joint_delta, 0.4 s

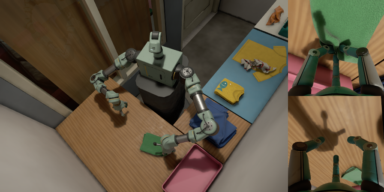R joints 60 43 -66 127 123 -133 19, 386 -191 879, 0 -1 -100, -30 95 -1, 68, tips 0 -42 147, 36 21 147, -36 21 147. L joints 89 49 -113 103 -120 76 -98, 490 279 820, 6 -2 -100, -68 -73 -3, 16, tips 0 18 145, 9 -6 144, -16 -9 143. Torso joints 361. Base. Camera 674 439 2204, -32 -35 -88, -50 85 -16

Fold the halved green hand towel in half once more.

R500500500500500500500501t500500500i500500500m500500500 L503504499501501501496560t500527502i530483502m477486504 B500500500
